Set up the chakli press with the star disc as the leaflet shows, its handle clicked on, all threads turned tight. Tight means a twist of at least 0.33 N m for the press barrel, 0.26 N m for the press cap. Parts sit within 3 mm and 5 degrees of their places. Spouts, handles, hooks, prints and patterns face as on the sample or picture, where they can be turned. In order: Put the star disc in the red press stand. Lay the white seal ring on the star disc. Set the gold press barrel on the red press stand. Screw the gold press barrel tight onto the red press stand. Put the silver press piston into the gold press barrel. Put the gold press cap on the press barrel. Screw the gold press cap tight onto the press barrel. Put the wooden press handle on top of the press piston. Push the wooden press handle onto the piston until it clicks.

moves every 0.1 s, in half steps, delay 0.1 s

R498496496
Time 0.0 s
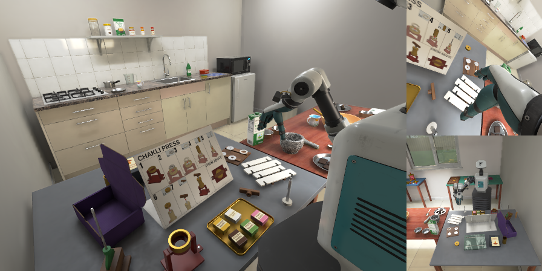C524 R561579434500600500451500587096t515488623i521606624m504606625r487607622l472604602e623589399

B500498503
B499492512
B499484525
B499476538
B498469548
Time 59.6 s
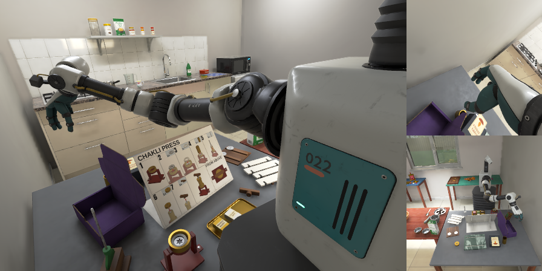C524 R369559418497600493408500539057t515511625i524583626m506583626r490541566l479539559e467542401

hold
hold
hold
R502506506500500502500
R497520516498502504500
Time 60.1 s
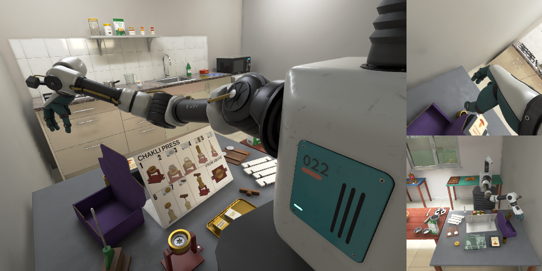C524 R368560417497600493408500539057t515511625i524583626m506583626r490541566l479539559e467543401

R490546533496504508500
R487564549495506512500
R483576559493508514500
R484580563493508516500
R489584559495508514500
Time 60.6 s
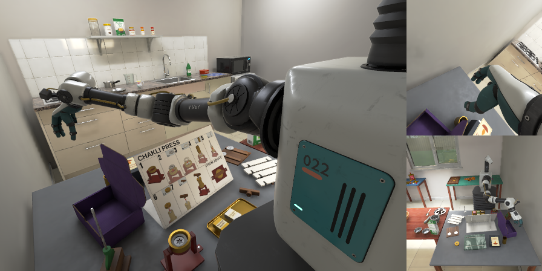C524 R365572426490599490410495543057t515511625i524583626m506583626r490541566l479539559e469544403

R501580556497506512500
R521574555499504510500
R537568552498504508500
R549562547
R552560539498502502500
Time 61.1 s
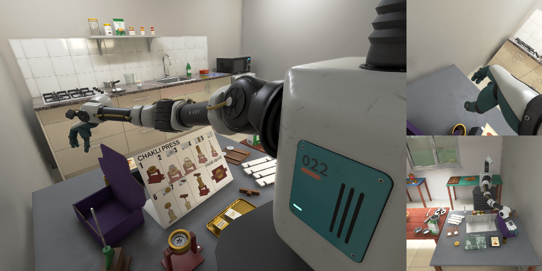C524 R365592441480597487412488547057t515511625i524583626m506583626r490541566l479539559e471548403

R554554529496500502500
R555548517496498500500
R555546509494496500500
R554550501492496500500
R547554489488494499500
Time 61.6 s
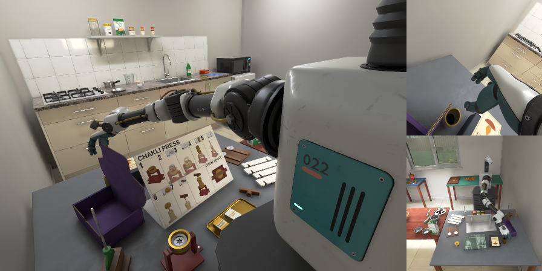C524 R376606448479596484412489547057t515511625i524583626m506583626r490541566l479539559e480541411

R541554478486492499500
R528546470484492499500
R522536473488494499500
R515518479492496500500
R511504487496498500500
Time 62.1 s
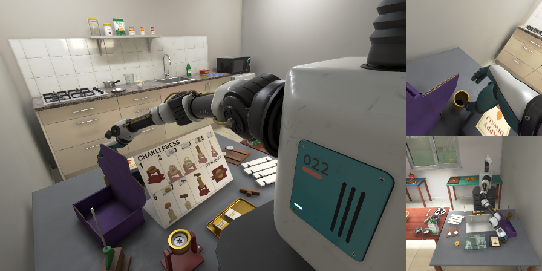C524 R384619445480594472410494543057t515511625i524583626m506583626r490541566l479539559e482544411

hold
hold
hold
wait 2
R506492494
hold
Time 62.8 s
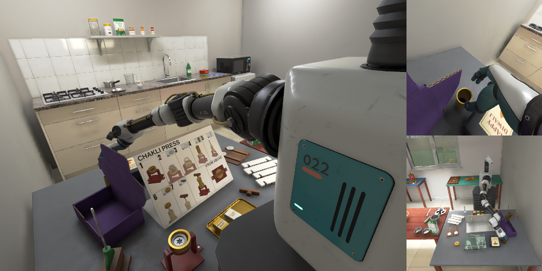C524 R385620444480593470409494542057t515511625i524583626m506583626r490541566l479539559e482545411

hold
hold
R508500492498498500500
R509508487496498500500
R511518483496496500500
R509522481496498500500
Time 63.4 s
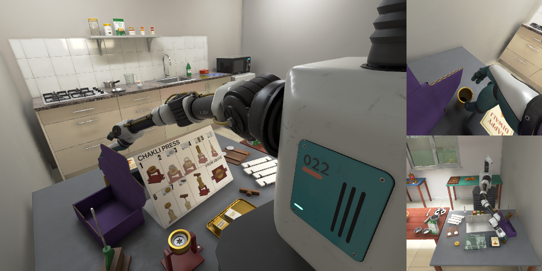C524 R385621443481593469409495541057t515511625i524583626m506583626r490541566l479539559e482545411

R507522484
R505522486
R503520488500500500500
R501516488
R504508492
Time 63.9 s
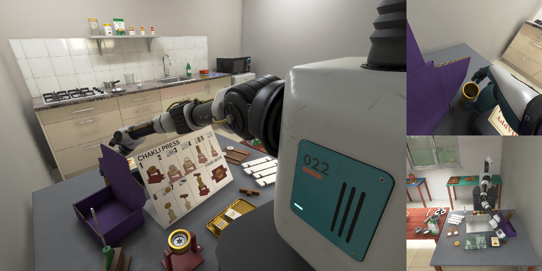C524 R386627440481592467409496541057t515511625i524583626m506583626r490541566l479539559e482552409

hold
hold
hold
R506494494t500505500i500496500m500495500
R506494492
Ri500496500m500495500
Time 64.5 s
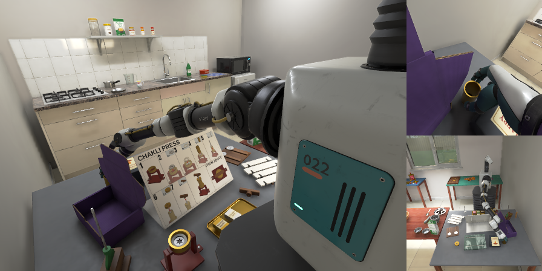C524 R386629440481592466409496541056t515512625i524582626m506582626r490541566l479539559e481554408

Rt500504500i500495500m500494500
Rt500504500i500495500m500494500
Rt500504500i500494500m500494500
Rt500504500i500494500m500500499
Rt500504499i500497499m500497499
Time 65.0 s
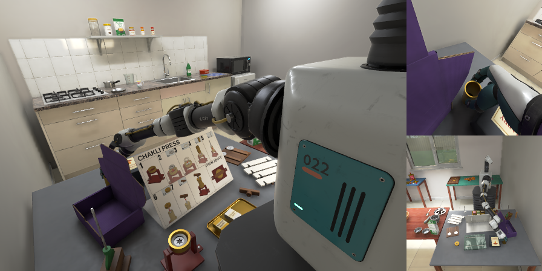C524 R386629439481592466409496541042t515518625i524575626m506575626r490541566l479539559e482554408

Rt501514497i499493498m500493497r500500498l500500498
R506488498t501519496i499491498m500489498r500500497
R506478500l501500497
R506464504t502518496i499490498r500500497
R504454508502500500500t502521495i499490498m500489497r500500497l501501498
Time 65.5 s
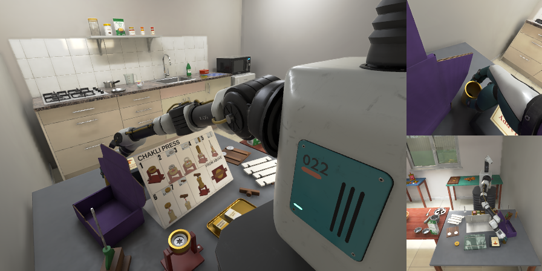C524 R386628440481592466409496541039t515519624i524573625m506573626r490541563l479539557e482552409

R501446512506502500500t503524494i498488498m500488496l500500498
R491440517512506499500t503526493i498487497m500487495r500500497l500500498
R483436521516508501500l500500498
R481438523516508501500r500501497l500501498
R479440519516508501500l500501498
